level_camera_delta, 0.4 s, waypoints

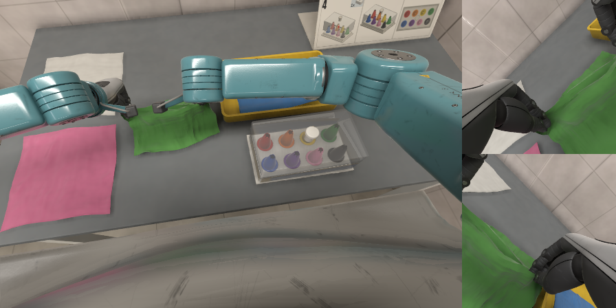R -76 471 355, 0 100 1, -16 -1 99, 0, tips 12 51 120, 23 51 124, 4 62 124. L -260 471 325, 0 100 1, 17 1 -99, 0, tips 11 -45 125, 21 -44 123, 3 -57 126. Base. Head -9 66. Camera 545, 0 91 41, 100 0 0

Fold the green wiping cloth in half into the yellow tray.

R500491500t506519490i497486493m501492497 L500490500500501500500t508466483i497518490m502515493 B500500500 E500500
